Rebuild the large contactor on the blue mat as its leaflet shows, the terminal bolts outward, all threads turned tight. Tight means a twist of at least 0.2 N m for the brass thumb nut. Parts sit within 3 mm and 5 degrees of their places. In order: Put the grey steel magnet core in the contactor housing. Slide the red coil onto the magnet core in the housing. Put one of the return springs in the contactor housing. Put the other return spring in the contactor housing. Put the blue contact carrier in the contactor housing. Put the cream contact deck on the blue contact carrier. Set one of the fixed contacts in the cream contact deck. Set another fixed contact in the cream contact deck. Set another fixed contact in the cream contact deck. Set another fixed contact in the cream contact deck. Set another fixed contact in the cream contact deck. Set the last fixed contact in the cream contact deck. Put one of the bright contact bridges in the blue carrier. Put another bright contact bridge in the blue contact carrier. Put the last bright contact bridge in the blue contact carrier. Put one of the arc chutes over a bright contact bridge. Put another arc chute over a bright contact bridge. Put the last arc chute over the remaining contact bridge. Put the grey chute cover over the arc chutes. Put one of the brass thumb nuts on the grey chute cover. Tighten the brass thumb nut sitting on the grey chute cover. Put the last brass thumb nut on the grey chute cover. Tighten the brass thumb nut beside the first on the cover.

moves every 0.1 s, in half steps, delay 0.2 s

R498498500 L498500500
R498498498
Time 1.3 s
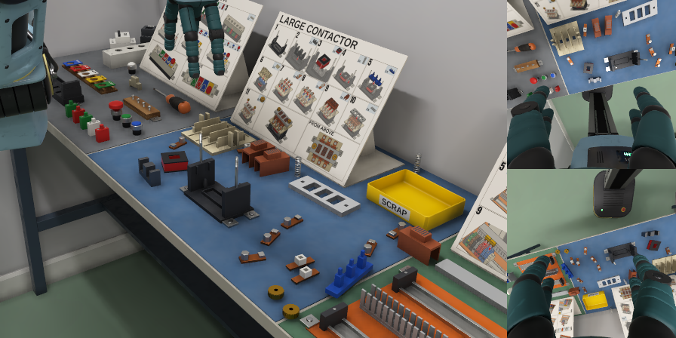C528 R478577486500600500462500593112t519434631i519566631m481566631r481434631e436529423 L463575569500600500538500408112t519566631i519434631m481434631r481566631e401534613

R501498492502496500500
R506496481506490497500e494510485 L496498500
R514492466510482497500e489520471
R520492451513472494500e483530460
R527492436517460494500e480544448
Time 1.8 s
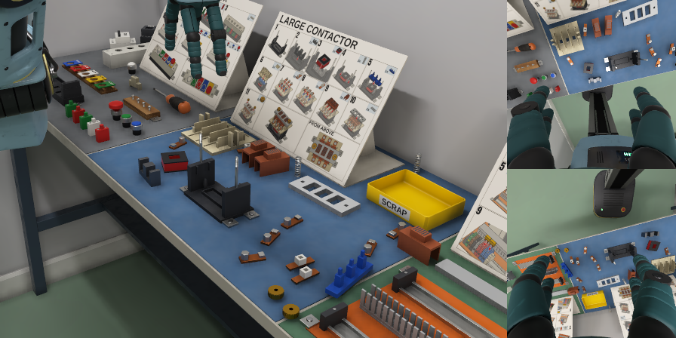C528 R479577484501600503458498591112t519434631i519566631m481566631r481434631e435530420 L463575570500600500538500408112t519566631i519434631m481434631r481566631e401534613

R529498426521448491500e481556440
R531506420523438489500e482572434
R533520418526426485500e488586433
R531534426528412481500e496600436 L498500500
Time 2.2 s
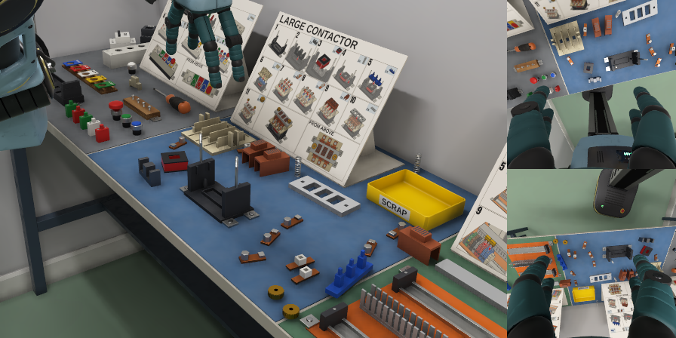C528 R484576474502599514437490577112t519434631i519566631m481566631r481434631e432539411 L463575569500600500538500408112t519566631i519434631m481434631r481566631e401534613

R531548440527398477500e509612443
R530560460529384472500
R528570485526370467500e545622469
R528576515526358461500e561618485
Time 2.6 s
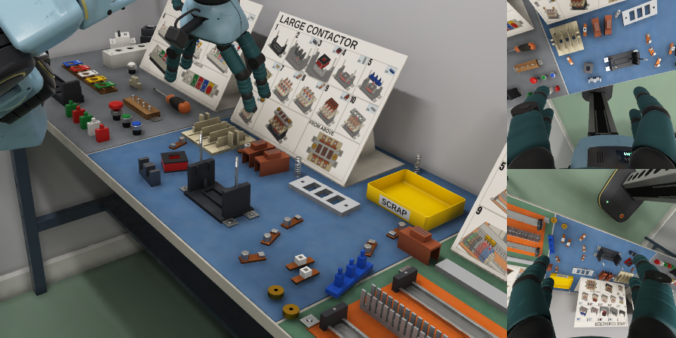C528 R489582463501595532407490535112t519434631i519566631m481566631r481434631e432556401 L463575569500600500538500408112t519566631i519434631m481434631r481566631e402534613

R526578545523348453500e577610501
R521574572520340449500e593598521
R517566591515336444500e601578540
R510556604511332442500e607556554 Le502494500
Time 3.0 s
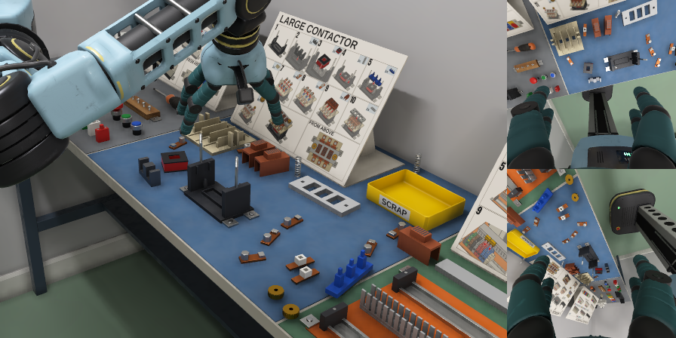C528 R494594467492590542410512458112t519434631i519566631m481566631r481434631e443573400 L463575569500600500538500408112t519566631i519434631m481434631r481566631e401534613

R505546608507332441500e604530564 Le502496498
R501534609501334441500e599506573 Le502500496
R498524601495342444500e590484578 Le500502496
R496518589488350447500e580470579
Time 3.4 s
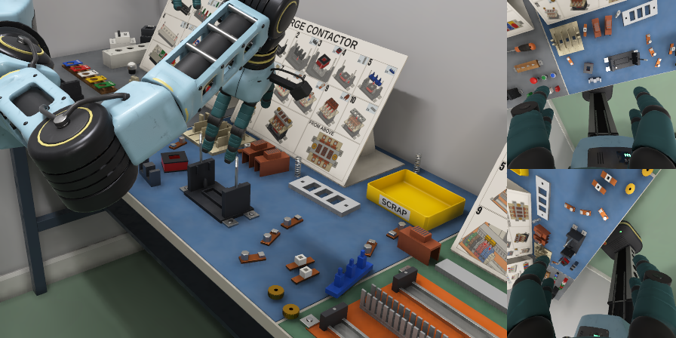C528 R496603483484592536483533407112t519434631i519566631m481566631r481434631e459581409 L463575569500600500538500408112t519566631i519434631m481434631r481566631e401533613

R497512573484362454500e565456575
R499508559481376458500e550450567
R501504544478394464500e540448562
R502500532478412470500e528452551
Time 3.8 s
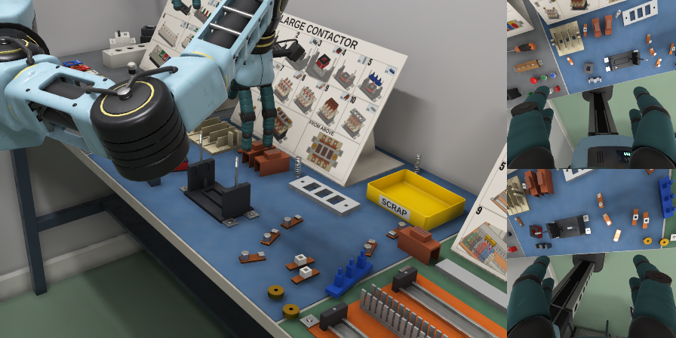C528 R496606496488598517560521423112t519434631i519566631m481566631r481434631e470575421 L463575569500600500538500408112t519566631i519434631m481434631r481566631e401533613

R503498524479430478500e521458544
R502498516484448484500e514468533
R501498508489466489500e509478523
hold
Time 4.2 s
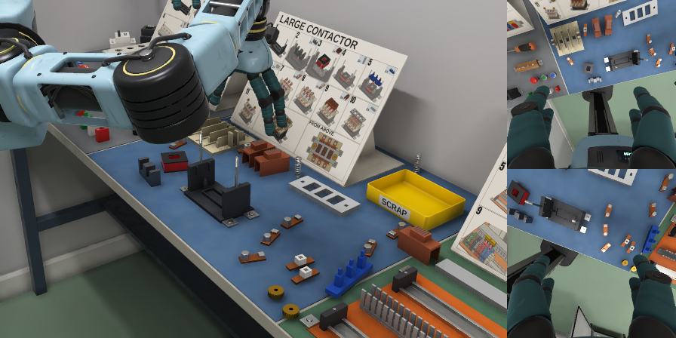C528 R497606500498600502589503454112t519434631i519566631m481566631r481434631e474568428 L463575569500600500538500408112t519566631i519434631m481434631r481566631e401533613

hold
R498498500
hold
hold
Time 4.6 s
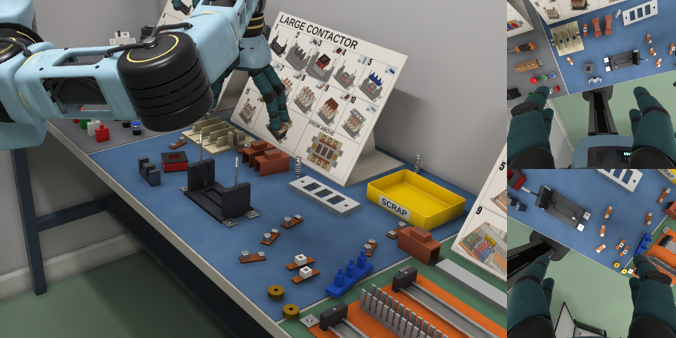C528 R497606500500600500592500462112t519434631i519566631m481566631r481434631e475567429 L463575569500600500538500408112t519566631i519434631m481434631r481566631e401533613

hold
hold
R496498500
R494498501
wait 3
L494518497500510500500t500493500i500507500m500507500r500493500
L489542493500522500500t500488500i500512500m500512500r500488500
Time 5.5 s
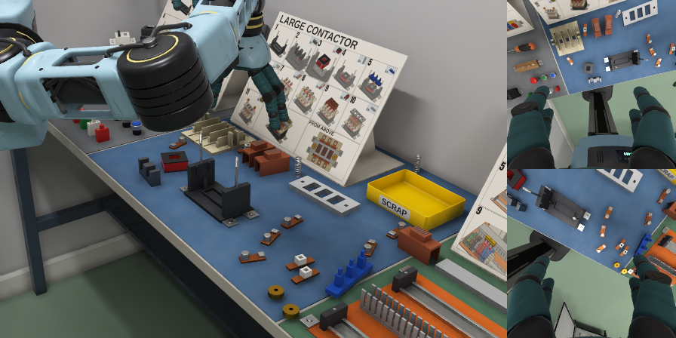C528 R497606500500600500592500461112t519434631i519566631m481566631r481434631e474567429 L463575569500600500538500408112t519566631i519434631m481434631r481566631e401534613

L482582486500542500500t500488500i500512500m500512500r500488500
L477616479500560500500t500489500i500511500m500511500r500489500
L471644473500574500500t500489500i500511500m500511500r500489500
L468658472498582500500t500489500i500511500m500511500r500489500e526556531
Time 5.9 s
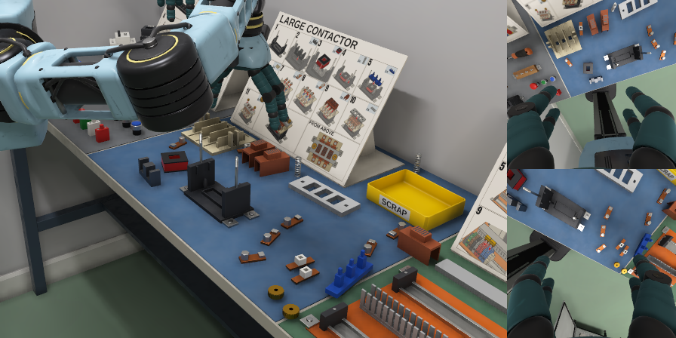C528 R497606500500600500592500461112t519434631i519566631m481566631r481434631e474567429 L461585568500600500521501402090t519553631i519446631m481446631r481554631e402537616

L466662470498584500500t500489500i500511500m500511500r500489500
L464664470498586498500t500489500i500511500m500511500r500489500
L464664468498586498500t500489500i500511500m500511500r500489500
L464664468498586498500t500495500i500510500m500510500r500490500e547564505
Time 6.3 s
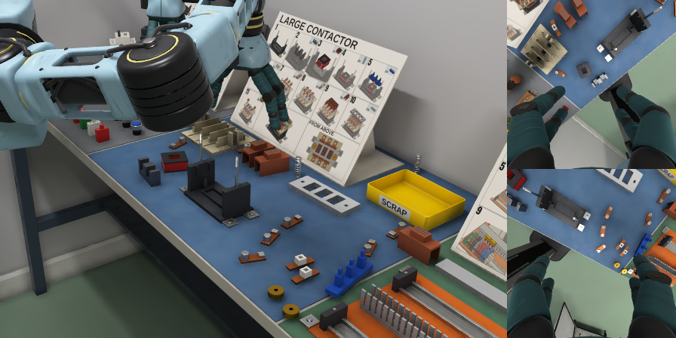C528 R497606500500600500592500461112t519434631i519566631m481566631r481434631e474567429 L457610563499600501477501403065t519539631i519459631m481459631r481541631e407546620

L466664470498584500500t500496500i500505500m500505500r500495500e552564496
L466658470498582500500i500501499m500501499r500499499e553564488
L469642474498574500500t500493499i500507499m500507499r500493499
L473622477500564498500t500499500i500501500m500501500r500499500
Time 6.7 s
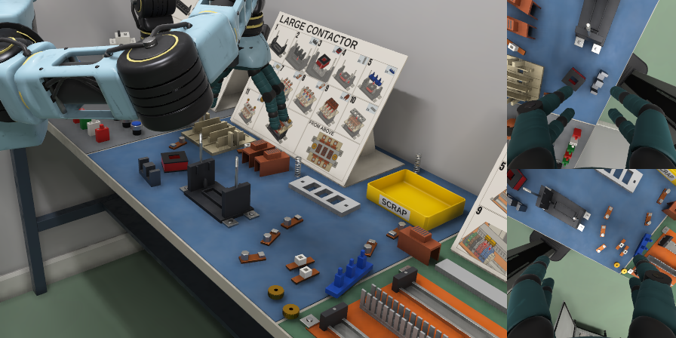C528 R497606500500600500592500461112t519434631i519566631m481566631r481434631e474567429 L452636558499600500436500423050t519532631i519467631m481467631r481533631e415556620

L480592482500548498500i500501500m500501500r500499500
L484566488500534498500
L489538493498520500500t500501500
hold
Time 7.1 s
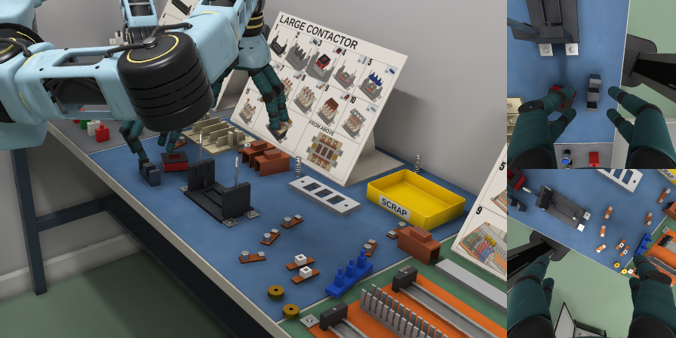C528 R497606500500600500592500461112t519434631i519566631m481566631r481434631e474567429 L449653555500600500416500446046t519531631i519469631m481469631r481531631e421564617

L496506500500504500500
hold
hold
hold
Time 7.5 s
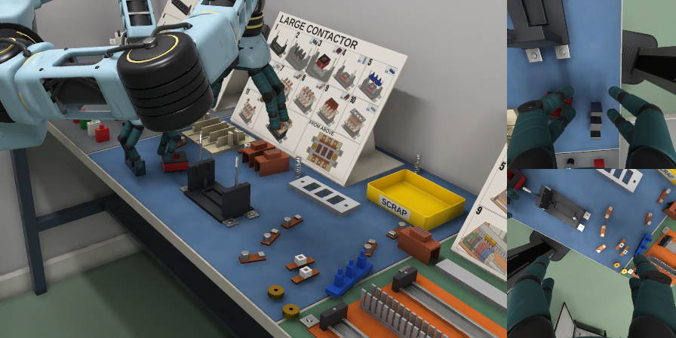C528 R497606500500600500592500461112t519434631i519566631m481566631r481434631e474567429 L448655555500600500414500449047t519531631i519468631m481468631r481532631e422565617

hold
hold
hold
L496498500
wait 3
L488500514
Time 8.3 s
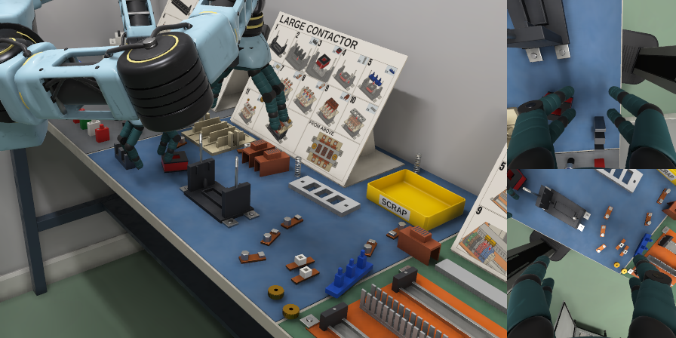C528 R497606500500600500592500461112t519434631i519566631m481566631r481434631e474567429 L448655555500600500414500449047t519531631i519468631m481468631r481532631e422565617

L473500529
L450500556
L433500576e423490564
R496498502500500500500 L425500583e408492571
L429500577e405506568
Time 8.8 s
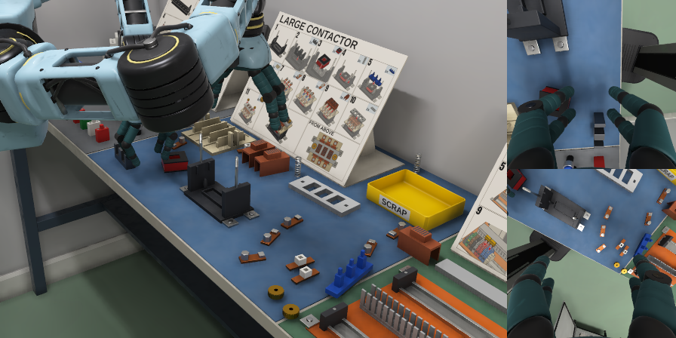C528 R497606500500600500592500461112t519434631i519566631m481566631r481434631e474567429 L444655560500600500414500449047t519531631i519468631m481468631r481532631e415564623

L443500559500500500500e418518554
L457500541e433522542
L475500525
hold
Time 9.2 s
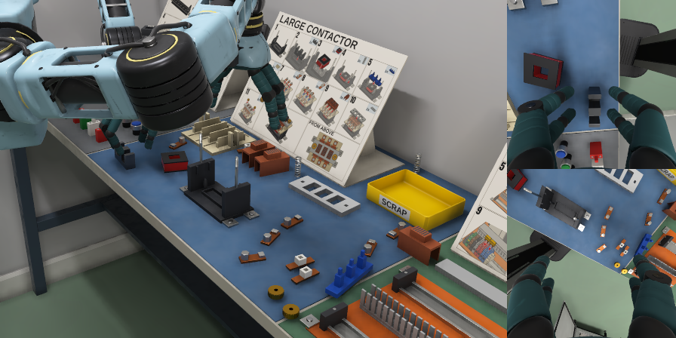C528 R496606500500600500592500461112t519434631i519566631m481566631r481434631e475567429 L434655572501600500414500449047t519531631i519468631m481468631r481532631e401566633

hold
hold
hold
R482490488 L498516496500498500500t500495500i500505500m500505500r500495500e508518501
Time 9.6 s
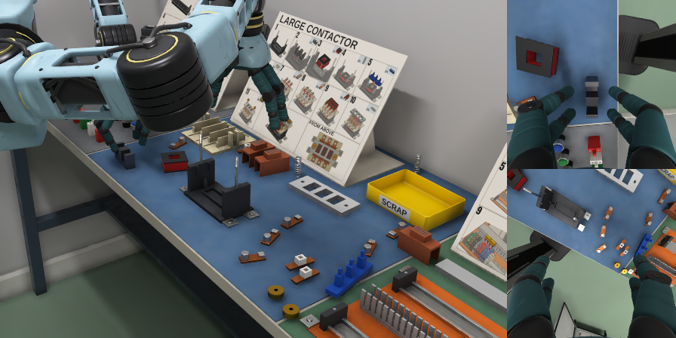C528 R497606500500600500592500461112t519434631i519566631m481566631r481434631e475567429 L432655574500600500414500449047t519531631i519468631m481468631r481532631e399567634

R467480478 L499530494500496500500e512534503
R449468462 L499538494t500495500i500505500m500505500r500495500e512542503
R438460451 L498534496t500494500i500505500m500505500r500495500e510532501
R440464455 L498524498t500494500i500505500m500505500r500495500
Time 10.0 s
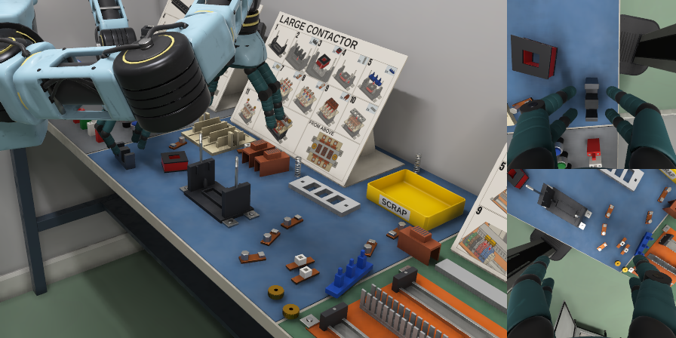C528 R493603498500600500592500461112t519434631i519566631m481566631r481434631e473567426 L432659573500600500414500448038t519527631i519472631m481472631r481528631e400570634

R451470463500500502500 Lt500494500i500505500m500505500r500495500
R469482477 Lt500494500i500505500m500505500r500495500
Lt500494500i500505500m500505500r500495500
Lt500494500i500505500m500505500r500495500
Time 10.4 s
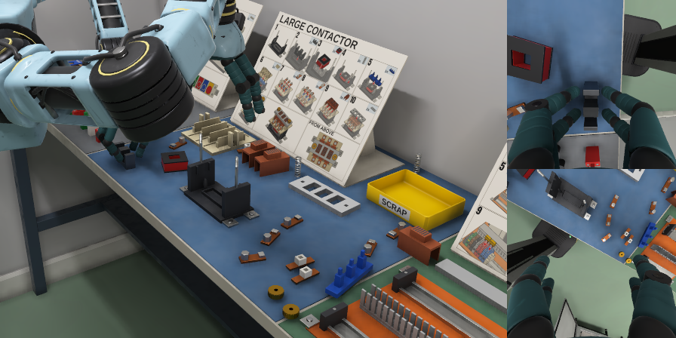C528 R485598492500600501592500462112t519434631i519566631m481566631r481434631e469567421 L432662573500600500415500448026t519520631i519478631m481478631r481522631e401573634

Lt500497500i500505500m500505500r500495500
Lt500500499i500501500m500505500r500495500
Lm500500499r500495500
Lt500492497i500509497m500508497r500492497
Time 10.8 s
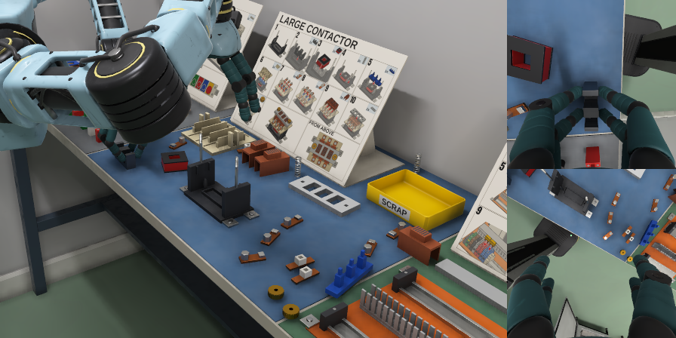C528 R485598491500600500592501462112t519434631i519566631m481566631r481434631e468567420 L432662573500600500415500448020t519517632i519481632m481482631r481518631e401573634

L498496500t500482493i500524489m500523489r500478489
L500482500t500475488i500536480m500536480r500466480
L500462498t500474487i500538477m500538477r500465478
L505424493t500475487i500538477
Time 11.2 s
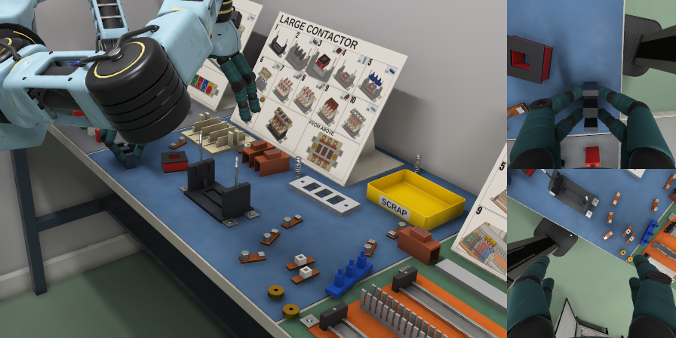C528 R485598491499600500592501461112t519434631i519566631m481566631r481434631e468567420 L432661573500600500415500448016t519514630i519482631m481483631r481515630e401573634

L514388486500500498500
L533362474502498498500
L551350458502498496500e523426469
L572358441502496496500e550424450
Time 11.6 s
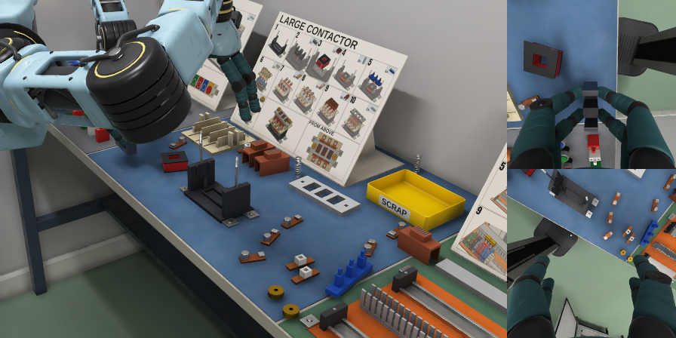C528 R485598491499600500592501461112t519434631i519566631m481566631r481434631e468567420 L434647572501600500415501448015t519514630i519482631m481483631r481515630e398567634

L592370425501494494500
L606386413503494492500
L615400404503494490500
L621414399503494490500
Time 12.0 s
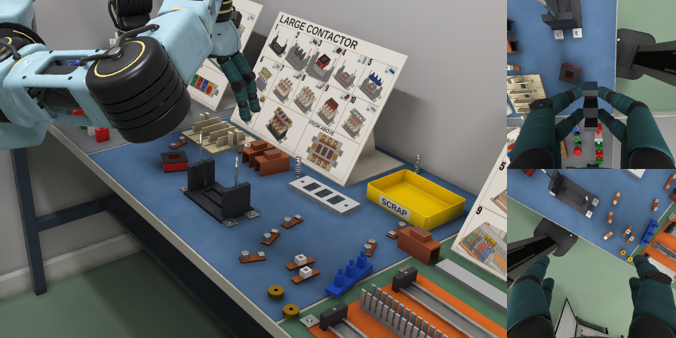C528 R485598491499600500592501461112t519434631i519566631m481566631r481434631e468567420 L448626562504600501416504445015t519514630i519482631m481483631r481515630e408555625

L625430397501494490500e587470387
L627464396501494488500
L625506399501494488500
L608562413503494488500
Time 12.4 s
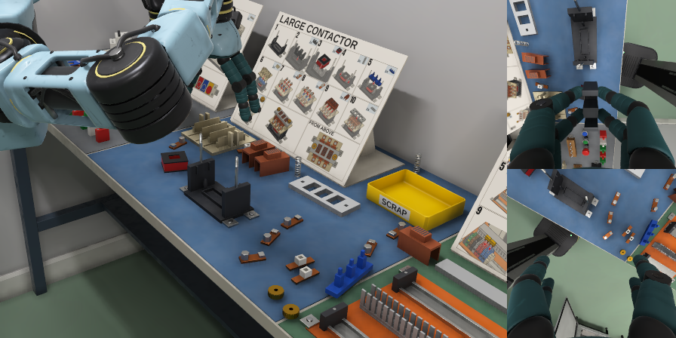C528 R485598491499600500592501461112t519434631i519566631m481566631r481434631e468567420 L465616548507600503418508443015t519514630i519482631m481483631r481515630e419551613

L586608429503494490500
L561644453
L539658471
L522654485
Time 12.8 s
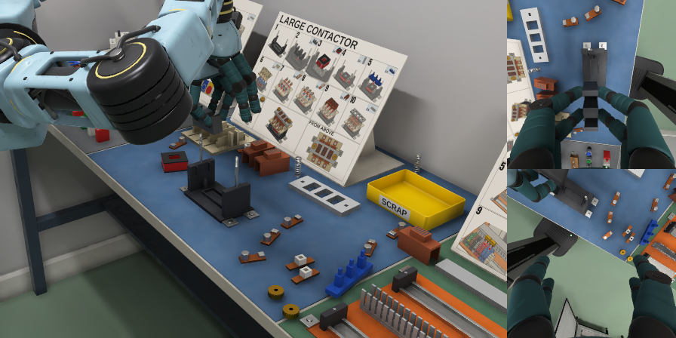C528 R485598491499600500592501461112t519434631i519566631m481566631r481434631e468567420 L483628533512599505421512440015t519514630i519482631m481483631r481515630e433557592

L509636493500500496500e523566473
L502608498e516548478
L498578500e510536485
L496546502
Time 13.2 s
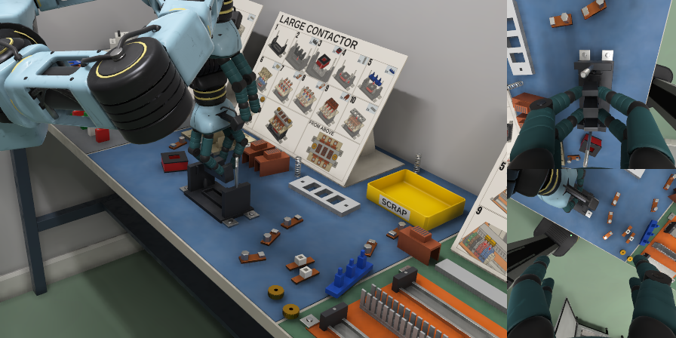C528 R485598491499600500592501462112t519434631i519566631m481566631r481434631e468567420 L486650531513599505421513440015t519514630i519482631m481483631r481515630e438568587

hold
hold
hold
hold
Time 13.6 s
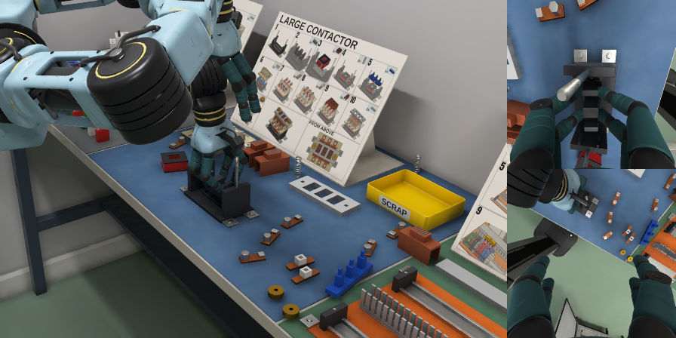C528 R485598491499600500592501461112t519434631i519566631m481566631r481434631e468567420 L486656531513599505421514440015t519514630i519482631m481483631r481515630e438571586

Lt500476488r500465478
L498498500
L496502500500502502500
L496504500502502504500
L494508501
L496508500
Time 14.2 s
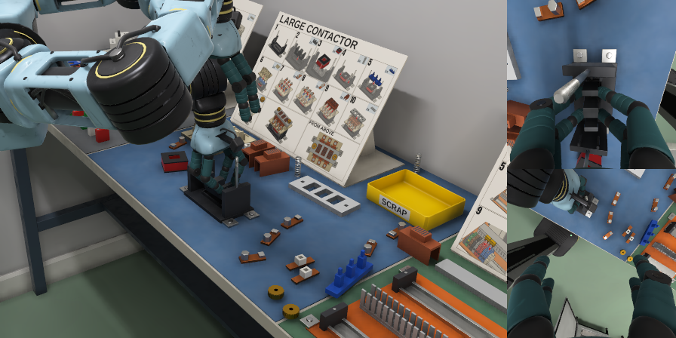C528 R485598491499600500592501461112t519434631i519566631m481566631r481434631e468567420 L486657531513599505421513440015t519514630i519482631m481483631r481515630e439572586

L496508502
hold
L496502502
L494500501
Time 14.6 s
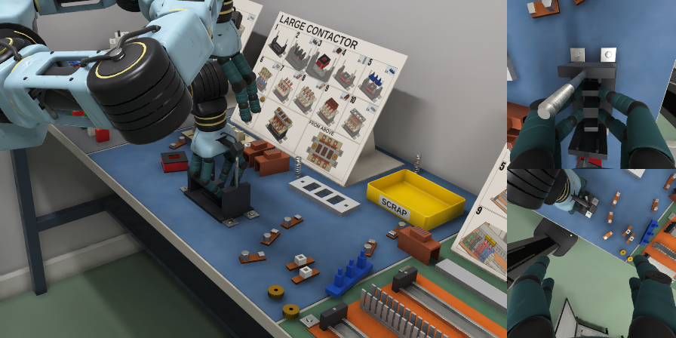C528 R485598491499600500592501461112t519434631i519566631m481566631r481434631e468567420 L486658531512599506421513441015t519514630i519482631m481483631r481515630e439572585

hold
L492498501500500502500
L496498502497500508500
L500500504494500515500
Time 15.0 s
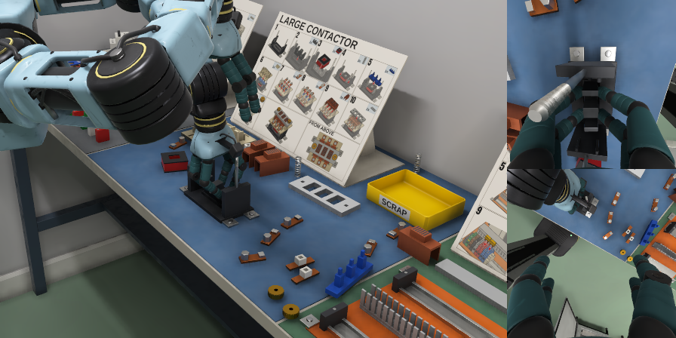C528 R485598491499600500592501461112t519434631i519566631m481566631r481434631e468567420 L486659531512599506420513441015t519514630i519482631m481483631r481515630e439573585

L504502504492500521500
L506502503491500523500
L504502504
L502500502
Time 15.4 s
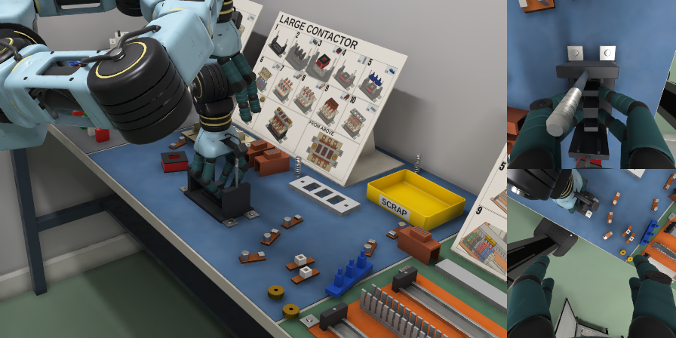C528 R485598491499600500592501461112t519434631i519566631m481566631r481434631e468567420 L486659532502600503420503441015t519514630i519482631m481483631r481515630e439576585

hold
hold
hold
L498500502t500482492i500530484m500529484r500472484
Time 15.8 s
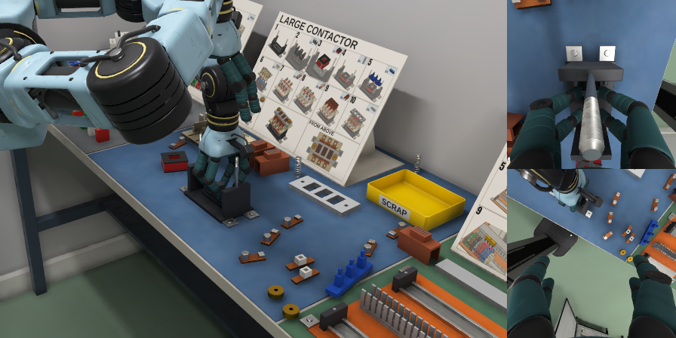C528 R485598491499600500592501461112t519434631i519566631m481566631r481434631e468567420 L487660532498600501420499441015t519514630i519482631m481483631r481515630e439578585

Lt500494498i500511496m500511496r500490496
Lt500501500i500499500m500499500r500501500
Lt500503500i500497500m500497500r500503500
Lt500504500i500495500m500495500r500504500
L498500500t500518500i500483500m500482500r500517500
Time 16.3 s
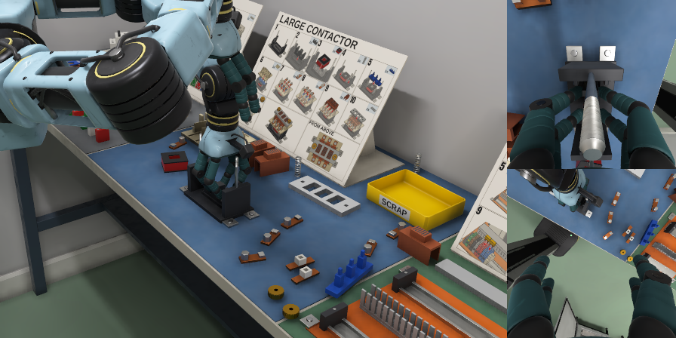C528 R485598491499600500592501461112t519434631i519566631m481566631r481434631e468567420 L486660532498600501420499441019t519516631i519481631m481482631r481517631e439578585

Lt500531499i500473500m500472500r500529499
Lt500527500r500526500
Lt500515500
hold
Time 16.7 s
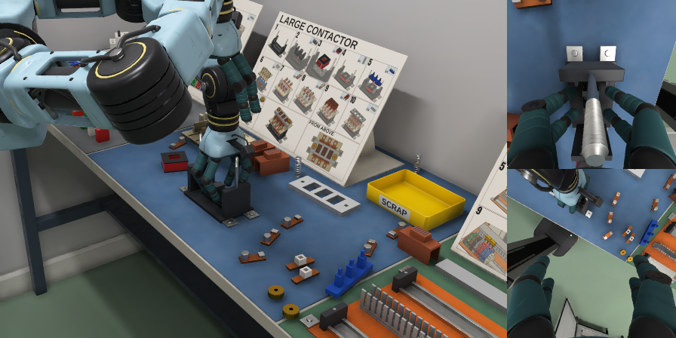C528 R485598491499600500592501461112t519434631i519566631m481566631r481434631e468567420 L487660532498600501420499441059t519538631i519463632m481463632r481536631e439578585

hold
hold
hold
hold
L498496502
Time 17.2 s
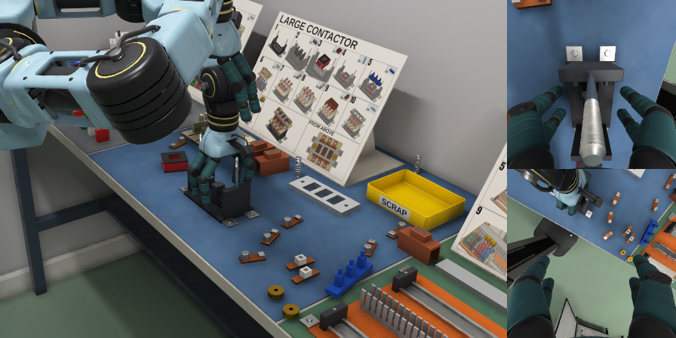C528 R485598491499600500592501461112t519434631i519566631m481566631r481434631e468567420 L487660532498600501420499441078t519547631i519453631m481453631r481547631e439578585

L498486502
L496470502
L493442507500502500500
L486422518500504500500
L464426551498514498500
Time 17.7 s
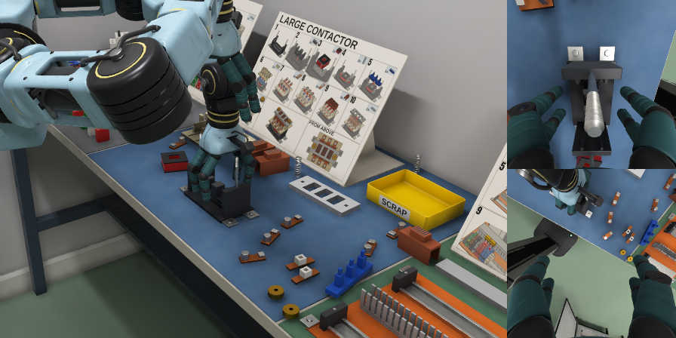C528 R485598491499600500592501461112t519434631i519566631m481566631r481434631e468567420 L487656532498600501420499441078t519547631i519453631m481453631r481547631e439576586

L438446588496522498500
L415478619494530497500
L405506634494534497500e422480642
L400524639494536497500e408488638
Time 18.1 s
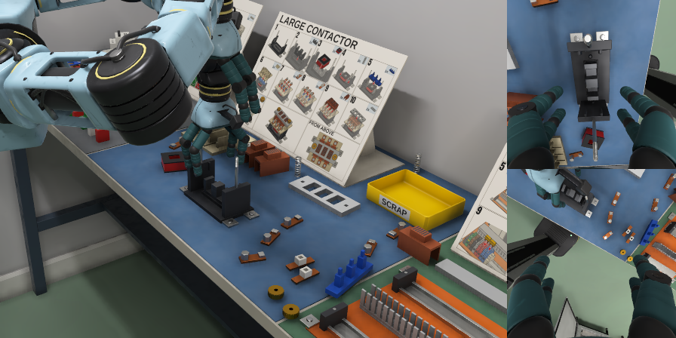C528 R485598491499600501592501461112t519434631i519566631m481566631r481434631e468567420 L480647542500600499414500449078t519547631i519453631m481453631r481547631e434569600

L401534635494536497500
L409536619494532499500
L423536600494528499500
L446538571
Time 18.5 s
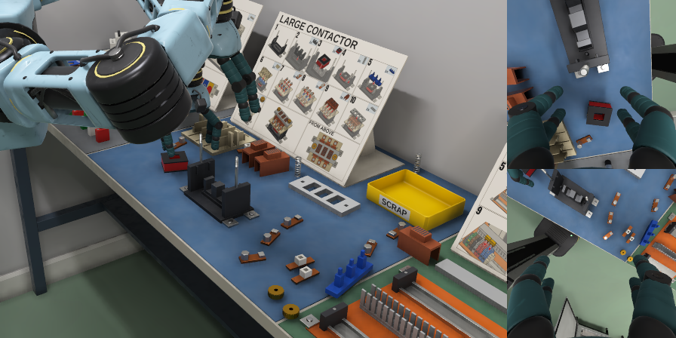C528 R485598491499600500592501461112t519434631i519566631m481566631r481434631e468567420 L466651563503600495406501466078t519547631i519453631m481453631r481547631e419567621

L467538542498512500500
L482528520
hold
hold
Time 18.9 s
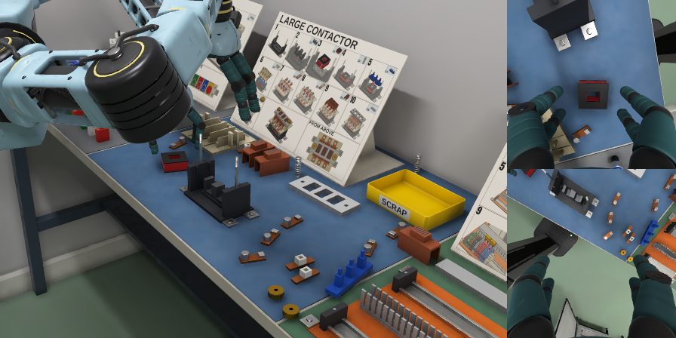C528 R485598491499600500592501461112t519434631i519566631m481566631r481434631e468567420 L459657572502600493404500474078t519547631i519453631m481453631r481547631e411570628

L496502500
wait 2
L498516500t500495500i500505500m500506500r500495500
L498532498
L498540498t500495500i500505500r500495500
